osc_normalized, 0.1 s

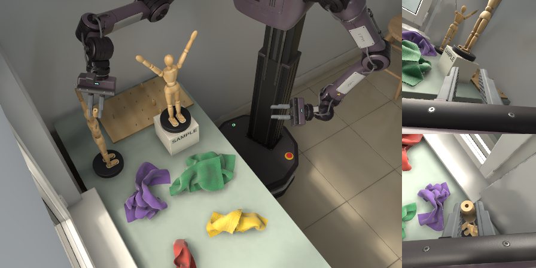R 747 -218 1202, 50 15 -85, 58 -79 20, 18. L 193 151 911, 64 -76 12, -72 -54 43, 30. Base. Camera 1184 533 2207, -46 -35 -82, -59 81 -2

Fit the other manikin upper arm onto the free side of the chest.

[0.040, 0.040, -0.028, -0.064, 0.028, 0.025, 0.81, 0.000, 0.000, 0.000, 0.000, 0.000, 0.000, 0.46, 0.000, 0.000, 0.000]
